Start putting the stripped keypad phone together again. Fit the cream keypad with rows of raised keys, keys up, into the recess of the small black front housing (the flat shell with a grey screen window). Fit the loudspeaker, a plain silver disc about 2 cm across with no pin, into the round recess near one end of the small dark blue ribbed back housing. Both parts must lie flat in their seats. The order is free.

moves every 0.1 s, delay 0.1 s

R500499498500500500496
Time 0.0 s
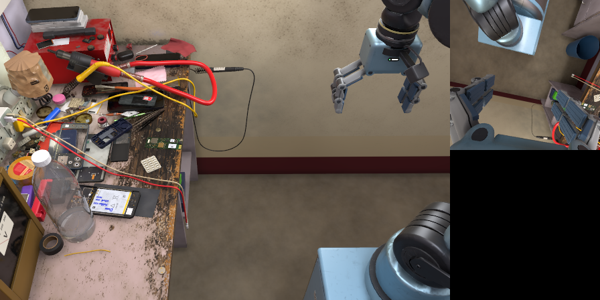C548 R570633404499600500400499499120

R493502495500498500500
R484506491500494500487
R472511485500490500500
R462515479500486500491
R455518476500483500500
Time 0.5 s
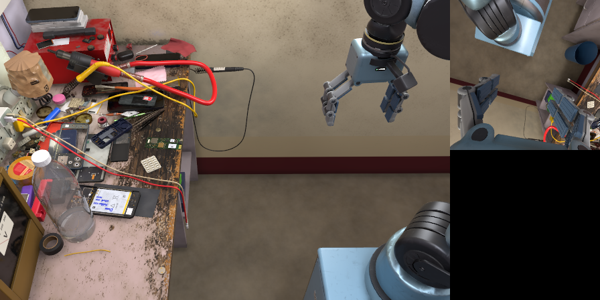C548 R562637399500600500401500489105

R453519475500482500491
R453520474499483501500
R453520474499483501491
R452519474499482501500
R452519475499482501491
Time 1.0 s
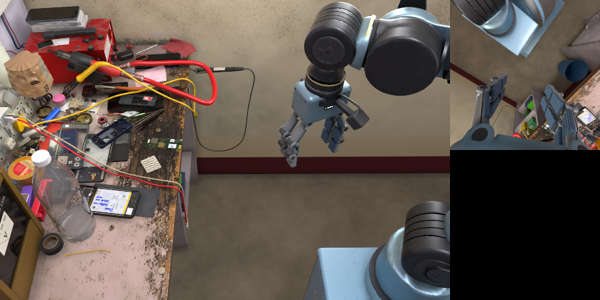C548 R538648387500600501409501458082

R453519475499482501500
R453520475499483501492
R452520475499483500500
R452519475499482500491
R453519475499482500500
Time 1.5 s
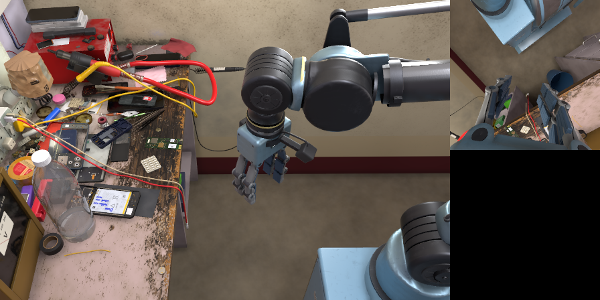C548 R510659372501600501430501429055

R453519475499482501492
R452520475499483501500
R453520476499483500491
R453519476499482500500
R452519476499482500492
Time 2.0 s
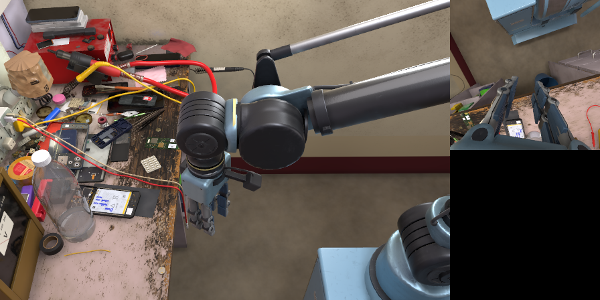C548 R486670359501600501456501410038

R453521476499482501500
R455523477499482501497
R463528480500485500500
R473534486500490500500
R484532492
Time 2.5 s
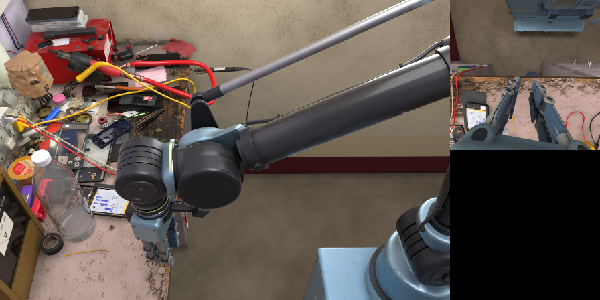C548 R466682349501600501481501402027

R493525496
R498515498
R500507499
hold
hold
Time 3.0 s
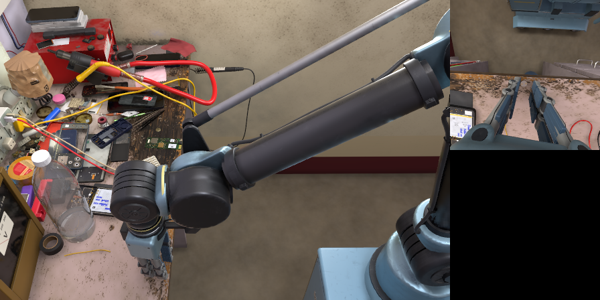C548 R463692348500600500483500401027

R500499499500499500500
hold
R500500500500500500500
R501502500
R502504501
R502505501
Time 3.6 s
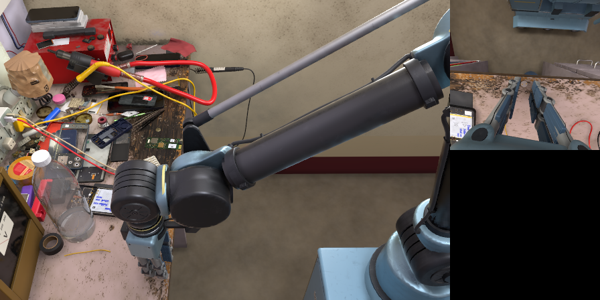C548 R463693348500600500484500401027

R502505501
R502505500
R501505499
R500505499
R500505499
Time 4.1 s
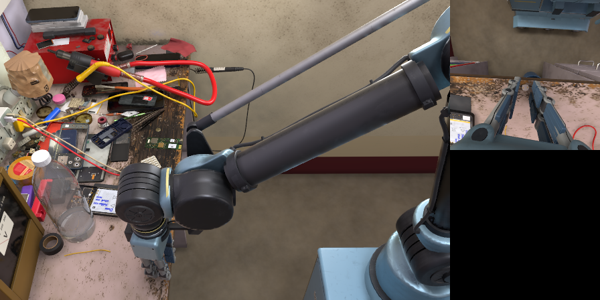C548 R464696349500600500484500401027

R500505499
R500505499
R500505499
R500505499
R500505499
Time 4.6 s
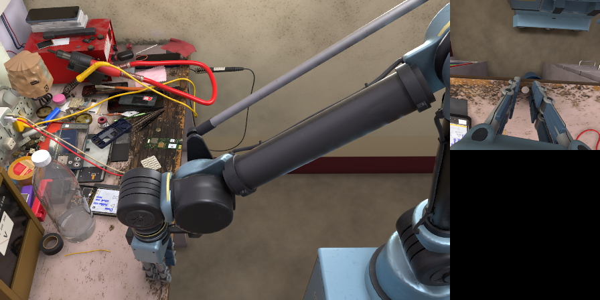C548 R464699349500600500484500401026

R500499499
hold
R500500499
hold
hold
hold
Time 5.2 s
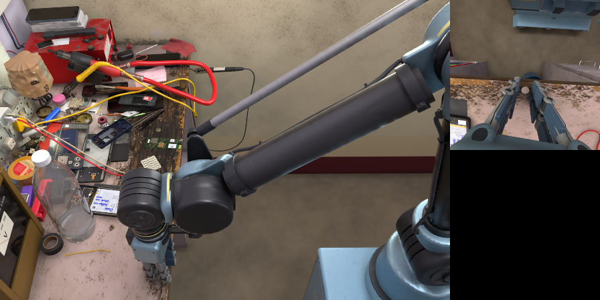C548 R464699349500600500484500401027

R500501499500500500483
hold
hold
hold
hold
R500500499500500500497
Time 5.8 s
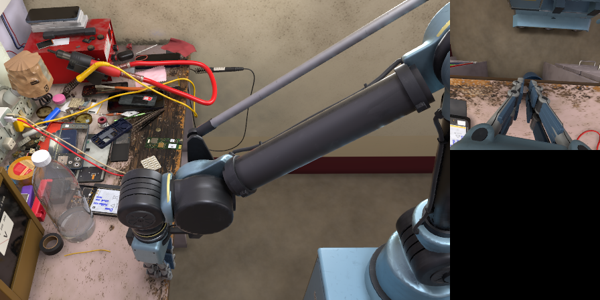C548 R464699349500600500484500401013

R500500499500500500497
R500500499501500500497
R500500499501500500506
hold
R500499499
R499490500
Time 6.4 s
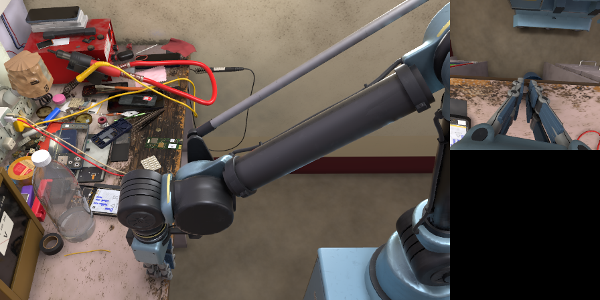C548 R464699349500600500484500401013

R498480503
R496472512500501500500
R492469522500502500500
R488476534500503500500
R485486544500504500500
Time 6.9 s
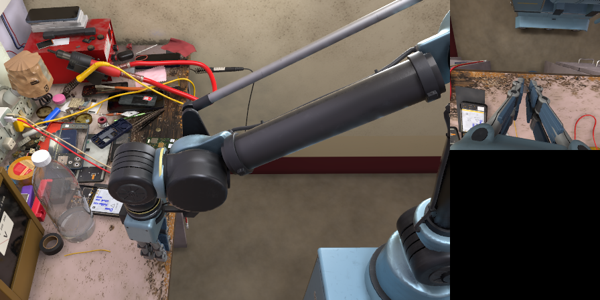C548 R461686358500600500481500402013

R483492549500504500500
R482494549501505500500
R482494549501505501500
R482494549501504501500
R482494549501504500500
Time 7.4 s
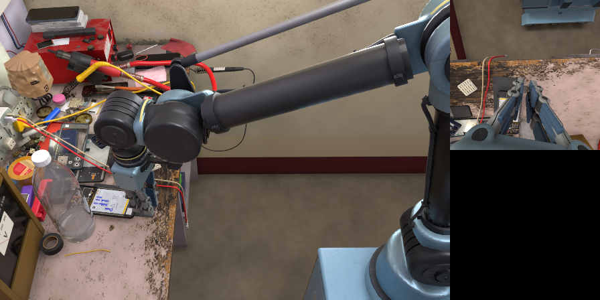C548 R453683381500600499474499403013

R483494549501505500500
R483494549501505500500
R483494549501504500500
R482494549501504500500
R482494550501504501500
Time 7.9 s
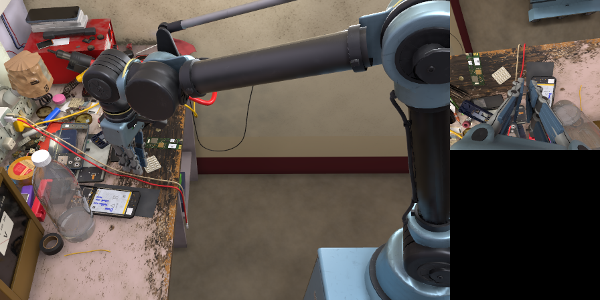C548 R443680407501600499467499406013

R482494550501505501500
R482494549501505500500
R482494549501504500500
R483494549501504500500
R483494549501505501500
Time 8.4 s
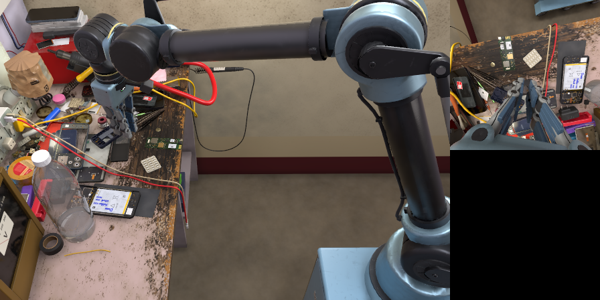C548 R433676436501600499458500409013

R483495547501505501500
R485500541501504500500
R488506532
R493511519501501501500
R497511509
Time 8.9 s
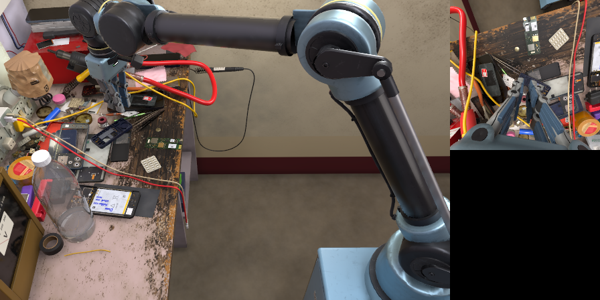C548 R426677455500600500453500411013

R499508502
R499504500
R500501499
R500500499
R500500499
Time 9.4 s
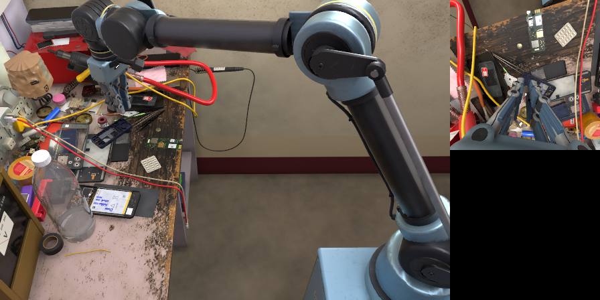C548 R426680456499600500453500412013

hold
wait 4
R500498498
hold
hold
hold
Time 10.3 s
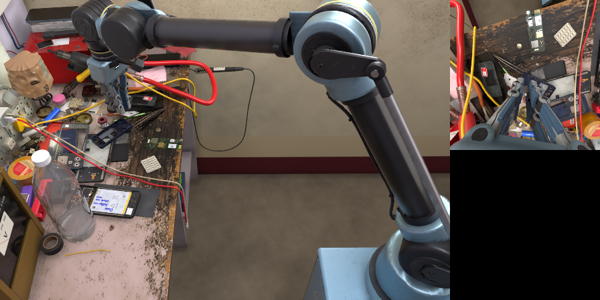C548 R426680456499600500453500412013

R499507499
R499516498
R499524498
R499525498
R499520498
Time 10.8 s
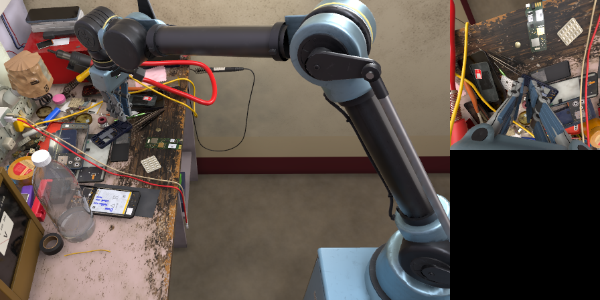C548 R425688456499600500453500412013

R499513498
R500509499
R500507499
R500504499
hold
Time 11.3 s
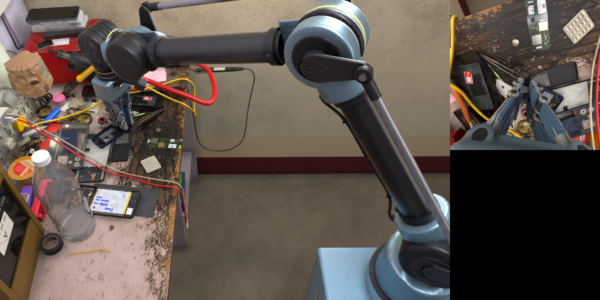C548 R425695455499600500453500412013

R500500499
hold
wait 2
R500499499500500500510
R500499499500500500505
hold
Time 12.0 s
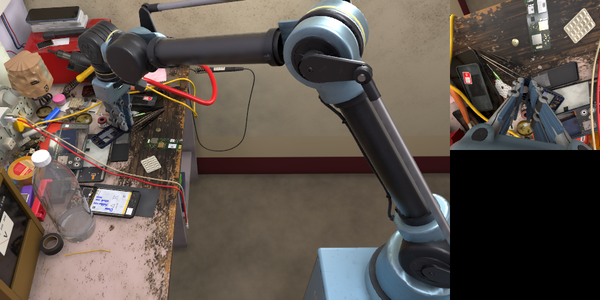C548 R425695455499600500453500412022

hold
hold
hold
R501490498
R503481496500501500505
R509481487500506500500
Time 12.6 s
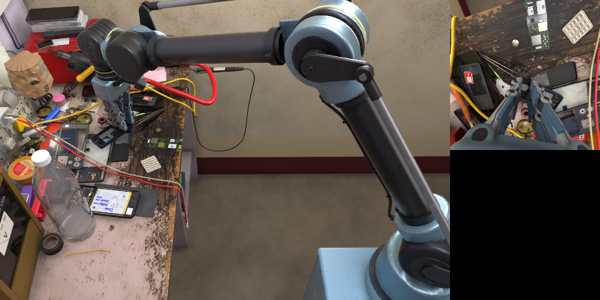C548 R426691455499600500453500412019

R515487477500511500511
R520492468500515500500
R523496465500516499506
R524499463500517499500
R525499463500517500506
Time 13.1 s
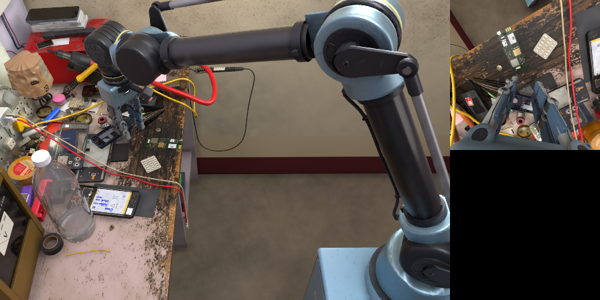C548 R436688440500600500432500427036

R525499463500517500500
R524499465500516500503
R519505470499514499500
R514510477499511499500
R508513487
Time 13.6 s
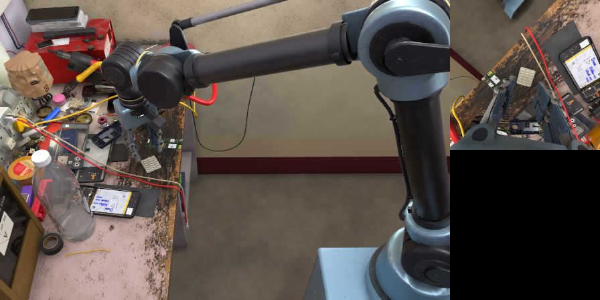C548 R447690424500600500415500447046

R504512494
R501508498500500500500
R500503499
hold
hold
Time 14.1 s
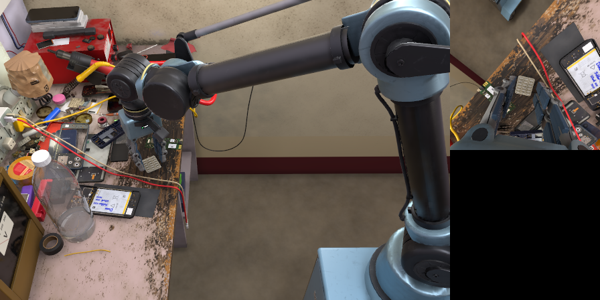C548 R448694422500600500414500449046

hold
R499505501
R499510502
R499511501500501500500
R500507500
R500506499
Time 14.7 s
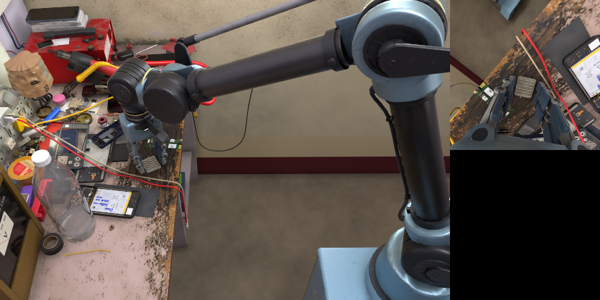C548 R448698423500600500413500450046

R500505499
hold
R500504499
hold
hold
R500504499500500500490
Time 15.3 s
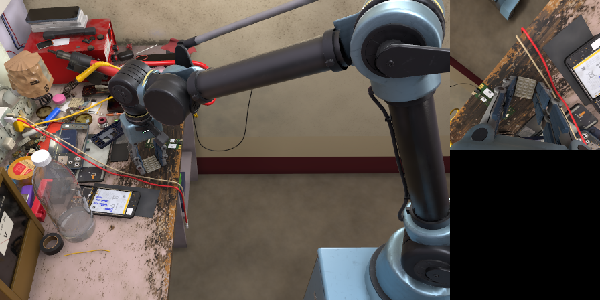C548 R448699423500600500413500450046

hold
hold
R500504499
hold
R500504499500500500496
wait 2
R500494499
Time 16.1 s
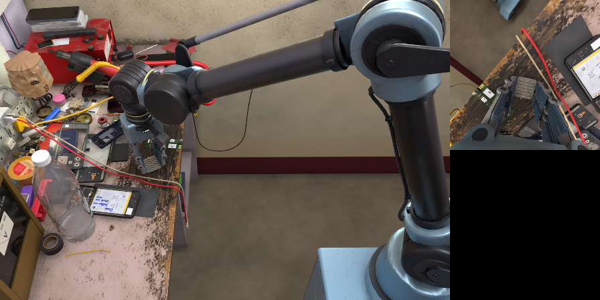C548 R448699423500600500413500450039

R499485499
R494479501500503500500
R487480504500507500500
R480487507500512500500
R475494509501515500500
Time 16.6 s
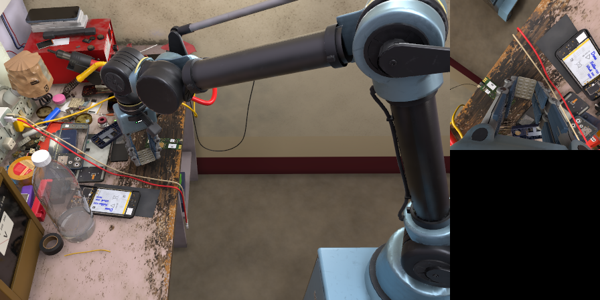C548 R445691424500600499410500456040

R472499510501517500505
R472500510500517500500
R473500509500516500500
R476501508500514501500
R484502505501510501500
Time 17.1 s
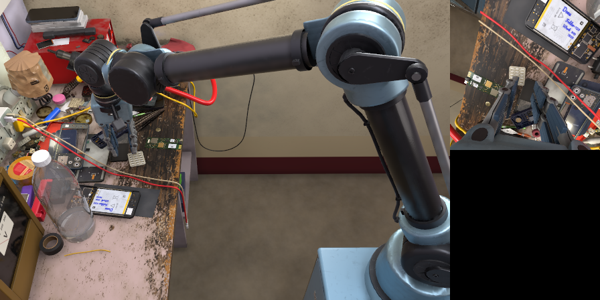C548 R430691430501600499401501485035

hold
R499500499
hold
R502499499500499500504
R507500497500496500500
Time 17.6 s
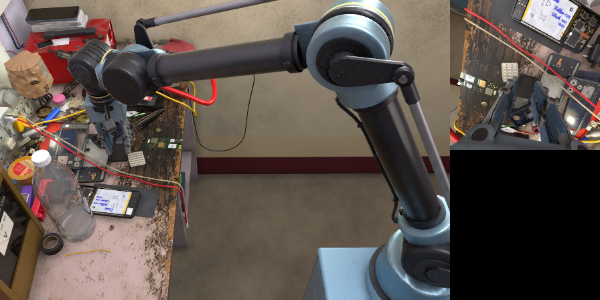C548 R428691431500600500400500490039

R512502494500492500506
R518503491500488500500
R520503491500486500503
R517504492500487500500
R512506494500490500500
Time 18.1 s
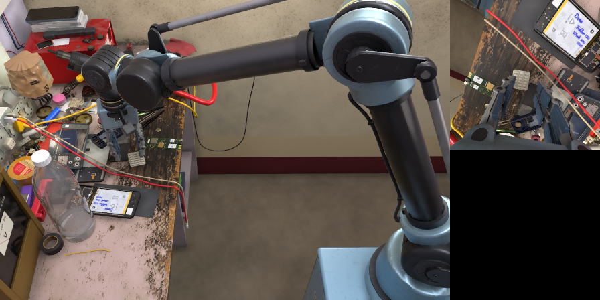C548 R436693427500600500404500471048

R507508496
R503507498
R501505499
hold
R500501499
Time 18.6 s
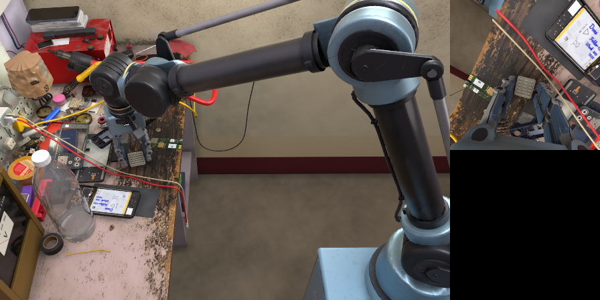C548 R438697427500600500406500467048

hold
hold
hold
R501499499500500500488
R503499499500500500474
R505499499
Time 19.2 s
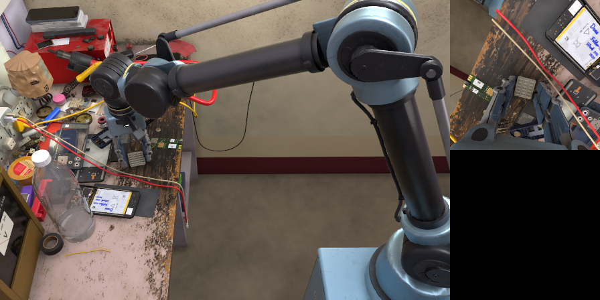C548 R438697427500600500406500467039

R504499499500500500484
R503500499
hold
R501501499
R500502499
